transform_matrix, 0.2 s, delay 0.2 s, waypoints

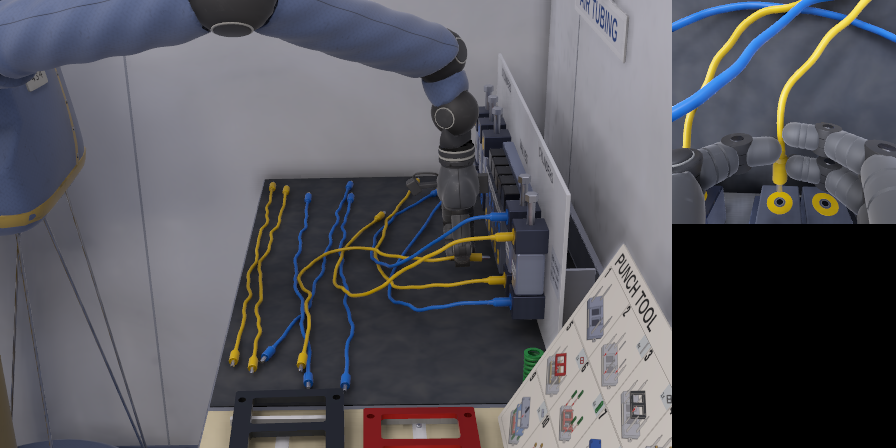R 901 -197 54, 6 -1 -100, 2 100 -1, 2, tips 0 -14 159, 15 8 160, -15 13 159. Base. Camera 774 -1792 821, -5 91 -40, 100 4 -3
matrix: -0.998 0.016 0.057 0.901 0.015 1.000 -0.008 -0.197 -0.057 -0.007 -0.998 0.054; gripper: 0.002; thumb: 0.000 -0.014 0.159; index: 0.015 0.008 0.160; middle: -0.015 0.013 0.159
base: 0.000 0.000 0.000

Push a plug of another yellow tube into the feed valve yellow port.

matrix: -0.998 0.011 0.061 0.909 0.011 1.000 -0.002 -0.196 -0.062 -0.001 -0.998 0.059; gripper: 0.000; thumb: 0.000 -0.009 0.156; index: 0.015 0.004 0.158; middle: -0.015 0.010 0.158
